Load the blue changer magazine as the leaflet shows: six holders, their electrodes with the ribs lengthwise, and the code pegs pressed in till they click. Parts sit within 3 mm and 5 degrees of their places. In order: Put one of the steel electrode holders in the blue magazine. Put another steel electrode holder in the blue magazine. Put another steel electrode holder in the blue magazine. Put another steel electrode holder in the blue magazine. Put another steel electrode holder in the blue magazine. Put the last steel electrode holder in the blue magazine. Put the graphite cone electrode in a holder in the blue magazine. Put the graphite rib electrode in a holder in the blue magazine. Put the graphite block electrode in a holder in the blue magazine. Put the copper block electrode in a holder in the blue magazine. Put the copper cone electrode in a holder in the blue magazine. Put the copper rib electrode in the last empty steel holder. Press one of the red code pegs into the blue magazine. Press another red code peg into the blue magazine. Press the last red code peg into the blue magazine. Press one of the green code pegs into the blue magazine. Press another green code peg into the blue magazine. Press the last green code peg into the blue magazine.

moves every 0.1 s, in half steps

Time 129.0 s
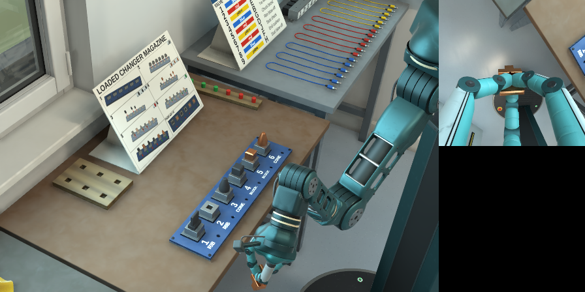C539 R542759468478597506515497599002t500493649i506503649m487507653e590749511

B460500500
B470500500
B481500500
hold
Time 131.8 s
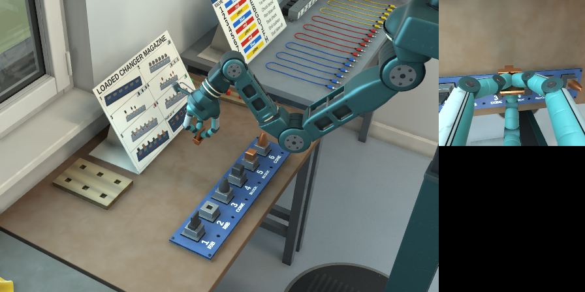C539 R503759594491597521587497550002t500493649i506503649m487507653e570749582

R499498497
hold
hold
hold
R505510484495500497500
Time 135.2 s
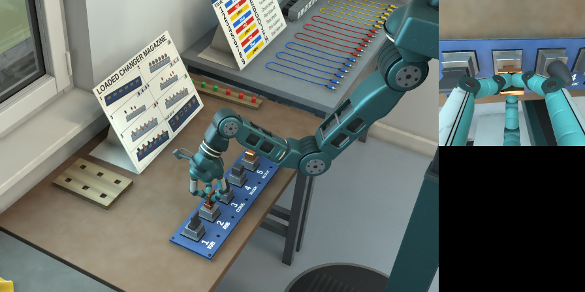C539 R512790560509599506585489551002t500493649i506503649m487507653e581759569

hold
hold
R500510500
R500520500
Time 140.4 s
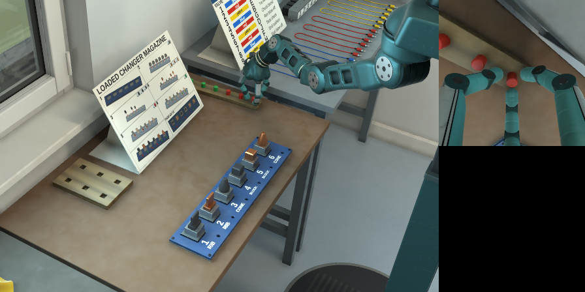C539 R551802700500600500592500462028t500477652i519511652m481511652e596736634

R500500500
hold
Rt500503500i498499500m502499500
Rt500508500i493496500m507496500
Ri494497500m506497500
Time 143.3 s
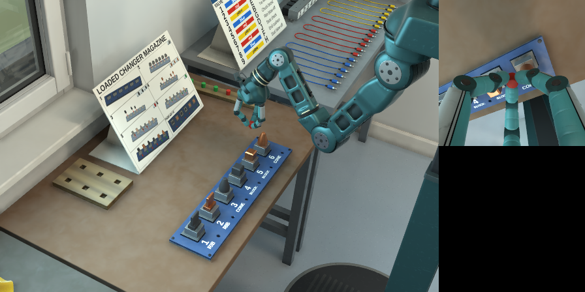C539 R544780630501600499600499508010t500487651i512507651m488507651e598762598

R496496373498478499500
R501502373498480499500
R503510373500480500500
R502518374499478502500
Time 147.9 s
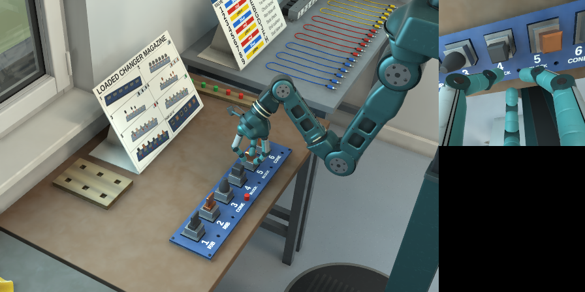C539 R542783599500600498596500528025t500479652i518510652m482511653e606768581

R478494630495528474500i501501500
R473502631493526472500
R477506629495526481500
R485508632500528493500
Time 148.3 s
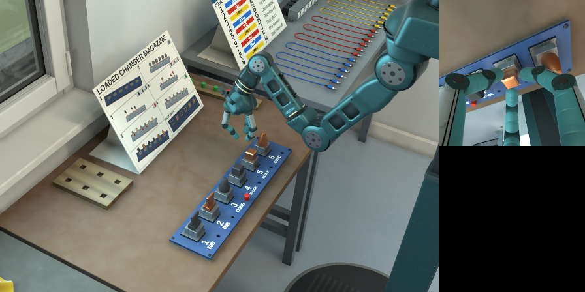C539 R538783623515598492598486512027t500478652i519511652m481511652e591760597

R493512630506532506500
R500514629514534516500
R505516630516534519500
R507518629516534519500
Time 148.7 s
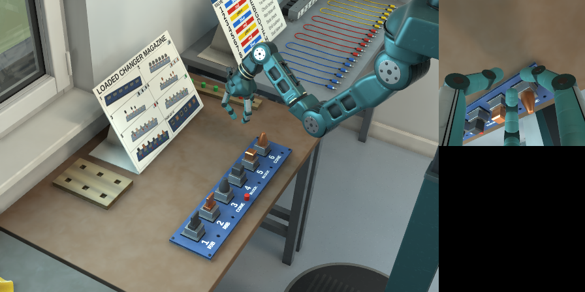C539 R537786653505600496599494485027t500478652i519511652m481511652e592755607

R507518629512532515500
R505518630507532507500
R505518632504534505500
R506518631503536507500
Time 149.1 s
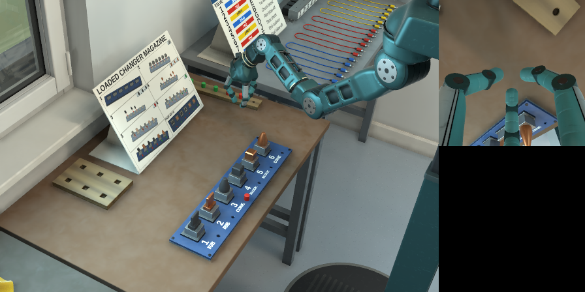C539 R538790680499600498592500462027t500478652i519511652m481511652e592748619

R509518626507536511500
R509520618511536516500
R509526595514530516500
R507530561513520510500
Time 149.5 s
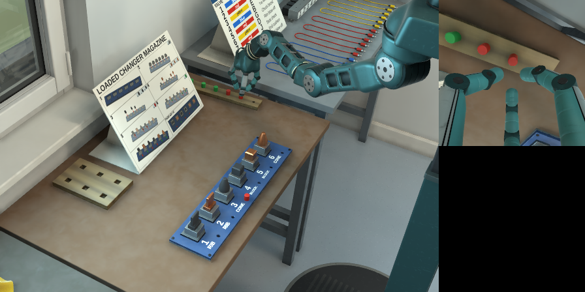C539 R540794702491599505581511442027t500478652i519511652m481511652e592737631

R505528529509510505500
R501516510505504503500
hold
hold
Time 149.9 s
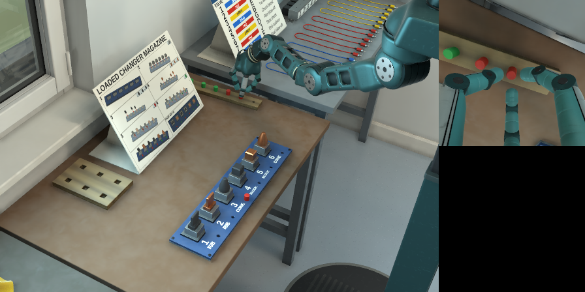C539 R541797705489599508579513440027t500478652i519511652m481511652e593736632

hold
R496510500
R494520501502500501500
R493524503
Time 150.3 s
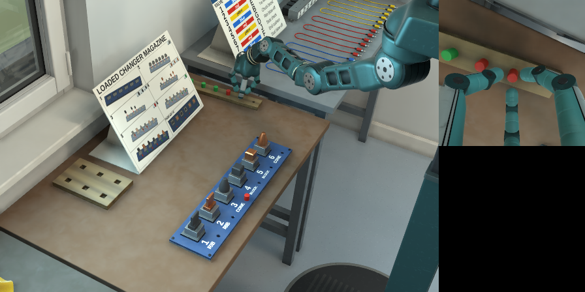C539 R540800705489599509579514440027t500478652i519511652m481511652e592736632

R496522502
R499512502
R500504500
R500500500
hold
Rt500502500i498499500m502499500
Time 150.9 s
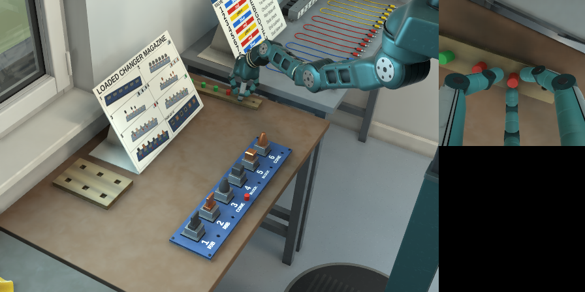C539 R540802705489599509579514440027t500478652i519511652m481511652e592734633

Rt500508500i493496500m507496500
Rt500505500i497498500m503498500
Rt500504498i494496497m507496497
Rt500501500i498499500m502499500
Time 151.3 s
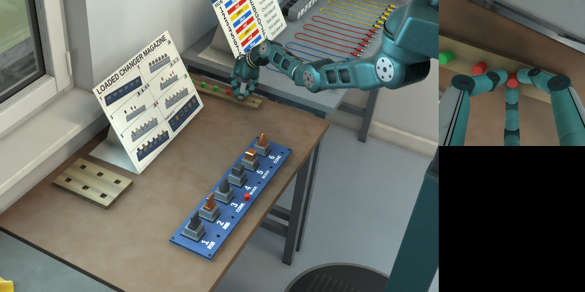C539 R540802705489599509579514440016t500484652i514508652m486508652e592734633

Rt500503501i497498501m503498501
Ri502501501m498501501
hold
Rt500505497i492495496m508495496
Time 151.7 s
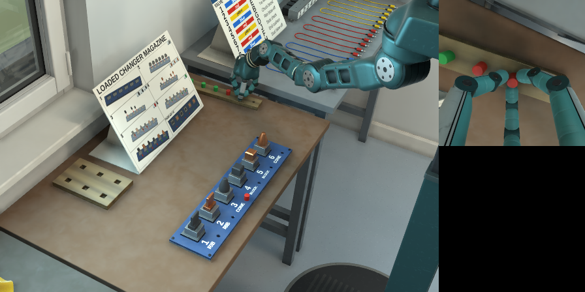C539 R540802705489599509579514440015t500486653i515508653m486508653e592734633

Rt500510494i484491492m516491492
Rt500513492i480488488m520489488
R500498500
R500494500
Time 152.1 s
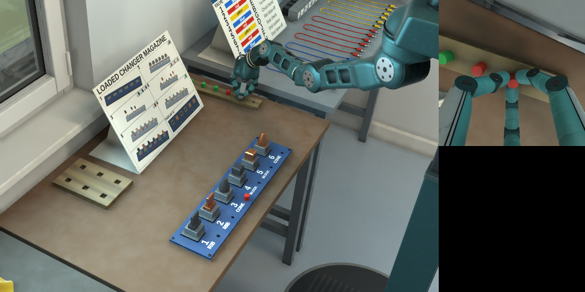C539 R540802705489599509579514440010t500488651i513507652m488507652e592734633

R500482500
R499472497
R498464492498498499500
R499462478495494497500
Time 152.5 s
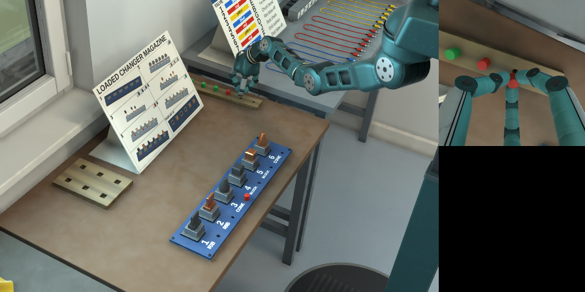C539 R539797704489599508579514440010t500488651i513507652m488507652e592736632

R497464449491486495500
R496472415487478490500
R496478389488474488500
R498478377491472492500
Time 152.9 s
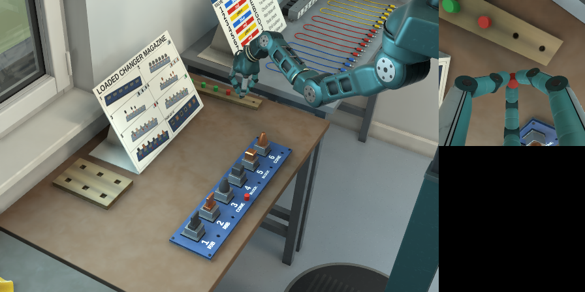C539 R539791689494600501587506451010t500488651i513507652m488507652e593744624

R502480372493474496500
R502478372495476497500
R499478372490478496500
R499480372487478494500t500511494i482488488
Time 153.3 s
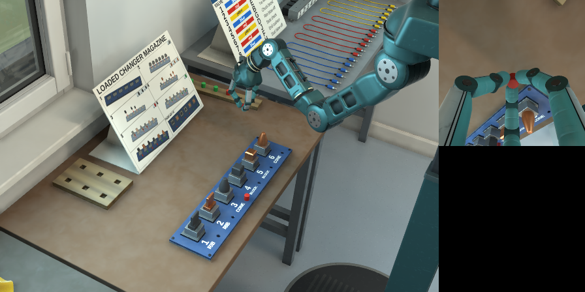C539 R539786663496600497594503466010t500488651i513507652m488507652e595755611

R501482373485478493500
R503482373487478494500
R515482373492480498500
R527484373500484500500
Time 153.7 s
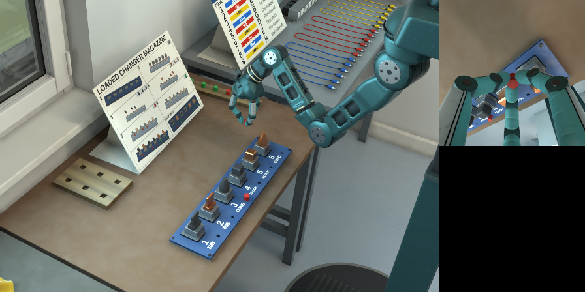C539 R541782636500599490598498481010t500488651i512507652m488507652e597761600

R537488375507486504500
R541496377511488509500t500510495i482488488
R534512380510488511500i482488488m518489489
R524532388509486508500i482488488
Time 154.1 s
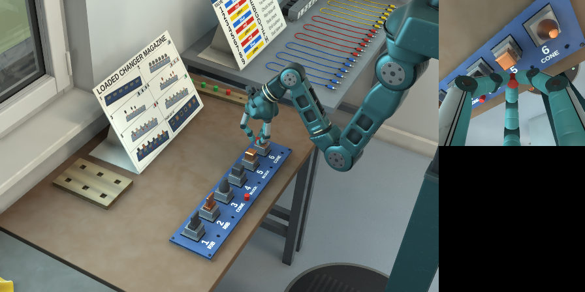C539 R548781611495600497599504490010t500488651i512507652m488507652e609769583

R510558403507484504500i482488488
R500576420503486502500i482488488
R498574447500490500500i482488488
R501556472500494500500i482488488
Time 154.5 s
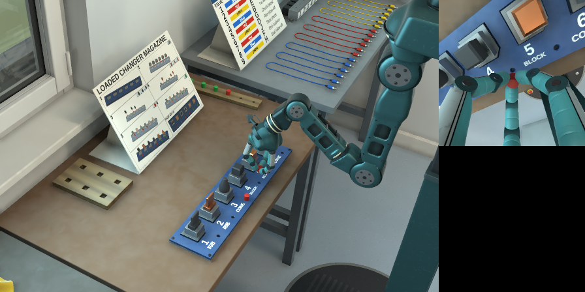C539 R550795595494600501600506499010t500488651i512507652m488507652e624771572

R501532491i482487488m517489489
R499512497i482487488m517489489
Ri482487488m517488489
Ri482487488m518488488
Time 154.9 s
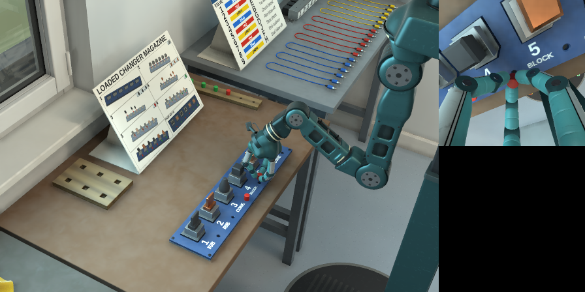C539 R550799593494600501600506501010t500488651i512507652m488507652e626771571

Ri482487488m517488488
Ri482487488m517488488
R502504501498498499500i482487487m517488488
R503514502497498498500i482487487m517488488
R503520502496498495500i482487487m517488488
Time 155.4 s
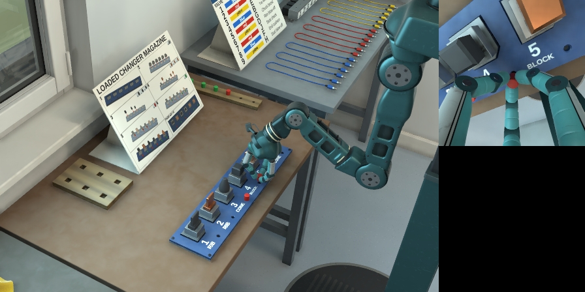C539 R550800593495600499600505501010t500488651i512507652m488507652e626771571

R502520501i482487488m517488488
R500518500500500500500i482487488m517488488
R500522500i482487488m517488489
R502522501i482487488m517488489
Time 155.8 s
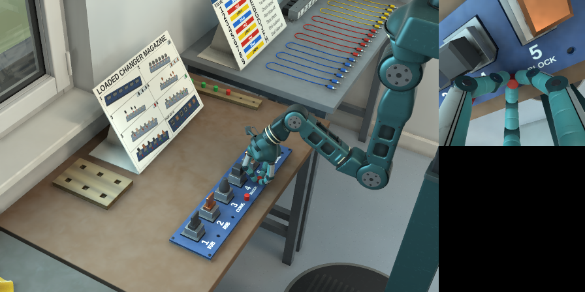C539 R550803593495600499600505502010t500488651i512507652m489507651e627771571

Ri482486488m517488489
R500512500i482486488m517488489
Ri482486488m517488489
Ri482486488m517488489
R500508500i482486488m517488489
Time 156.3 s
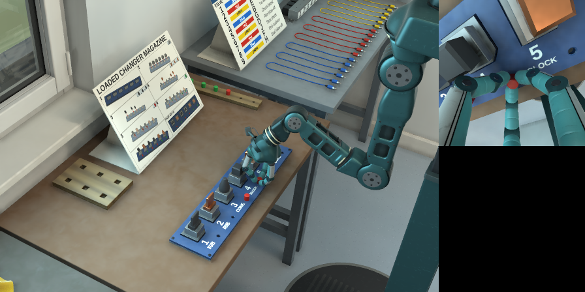C539 R550803593495600499600505502010t500488651i512507651m488507651e627771571

R500500500i482486488m517488489
R500496500i482486488m517488489
Rt500510495i482486487m517488488
Ri482486487m517487488
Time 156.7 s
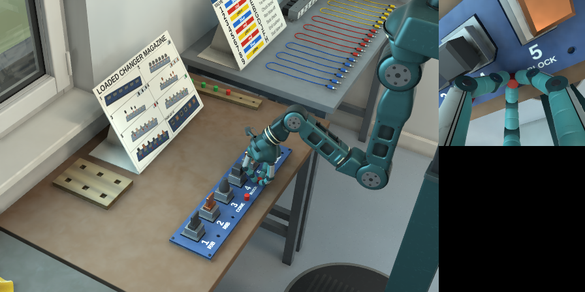C539 R550803593495600498600505502010t500488651i512507652m488507651e627771571

Ri482486487m517487488
Ri482486487m517487488
Rt500505498i491492495m509493495
Rt500499500i499500500m501500500
Ri501500500m499500500
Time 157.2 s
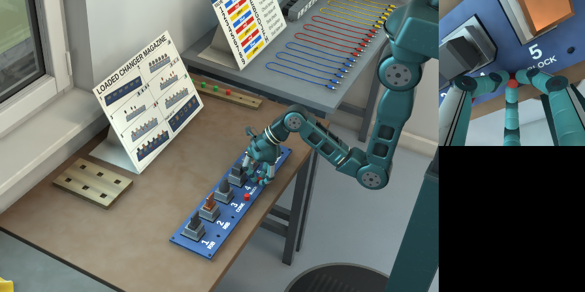C539 R550803593495600498600505502013t500486652i513508653m487507652e627771571

Rt500499500i501501500m499501500
R500488500t500498499i501501499m499501499
R502472501t500497499i502501499m498501499
R510456506500498500500t500494500i505503500m495503500
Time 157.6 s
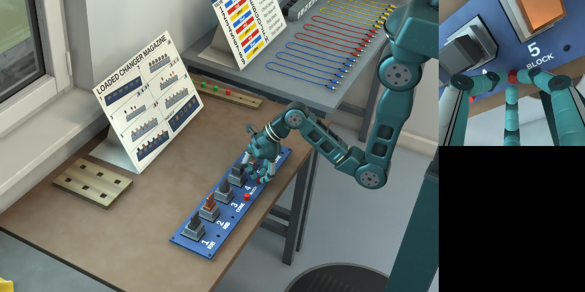C539 R550800593495600499600505502016t500484651i515509652m486508652e626771572

R527450514500494500500t500494501i504502500
R532450529499492497500i503502501
R525456544497492493500
R513458562498494492500
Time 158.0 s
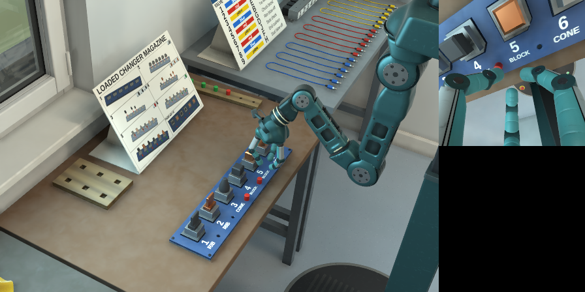C539 R556790599496600498600504506026t500479652i519511652m481511652e622771574

R508460578502498492500
R506466579505502491500
R502478562505504491500
R499488539504502493500
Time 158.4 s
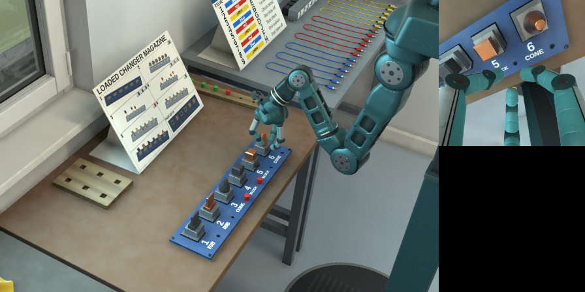C539 R557783615502600500600498506027t500478652i519511653m481511652e612769583

hold
hold
hold
R500500500 B504500500
